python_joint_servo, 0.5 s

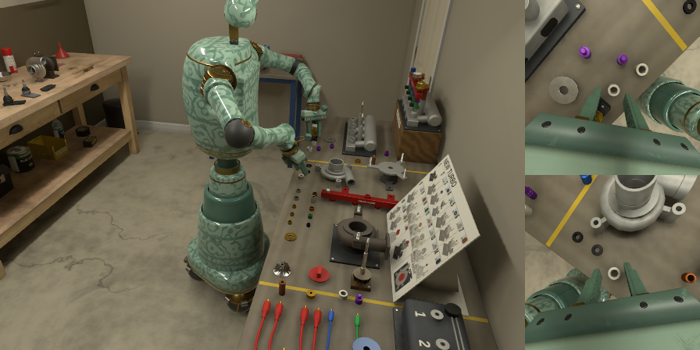R joints 76 62 -106 130 -153 54 -156, 381 -177 41, 34 36 -87, 72 -69 0, 40. L joints 66 52 -84 122 86 -83 36, 392 163 50, 13 -22 -97, -85 -52 0, 40. Torso joints 373. Base. Camera 548 -1608 851, -20 84 -50, 97 23 0
right.servo_j([1.327, 1.075, -1.857, 2.263, -2.664, 0.945, -2.723])
right.gripper.move(0.040)
left.servo_j([1.149, 0.902, -1.468, 2.127, 1.505, -1.457, 0.636])
left.gripper.move(0.040)
torso.move(0.373)
base.move(0.000, 0.000, 0.000)

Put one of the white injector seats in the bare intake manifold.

left.servo_j([1.117, 0.880, -1.476, 2.100, 1.460, -1.435, 0.631])
